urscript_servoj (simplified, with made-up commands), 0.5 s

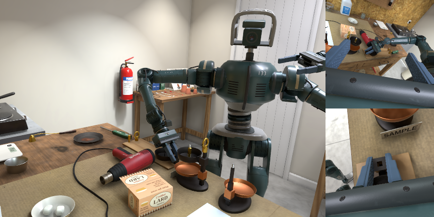R joints 86 76 -116 108 -58 26 -58, 445 -266 936, 37 61 -70, 86 -52 0, 23. L joints 47 51 11 141 -71 73 28, 303 140 1342, 40 -89 -21, -86 -44 26, 110. Torso joints 467. Base. Camera 1361 -77 1394, -93 -26 -25, -28 96 5
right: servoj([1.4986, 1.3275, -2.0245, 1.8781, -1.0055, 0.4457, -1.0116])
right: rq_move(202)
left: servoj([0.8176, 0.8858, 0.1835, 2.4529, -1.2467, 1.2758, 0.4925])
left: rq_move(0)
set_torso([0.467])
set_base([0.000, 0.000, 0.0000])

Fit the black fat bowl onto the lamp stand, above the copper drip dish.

right: servoj([1.6063, 1.3799, -2.0025, 1.9459, -1.0989, 0.5421, -0.8556])
right: rq_move(255)
left: servoj([0.8156, 0.8857, 0.1874, 2.4538, -1.2449, 1.2766, 0.4924])
set_base([0.000, 0.000, -0.0001])
